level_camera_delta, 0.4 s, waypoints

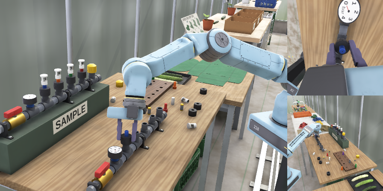R -12 482 853, -3 91 -41, -100 0 9, 32. Base. Camera 571, 2 37 93, 100 -5 0

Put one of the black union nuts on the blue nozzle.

R497501491500564500494 B500500500
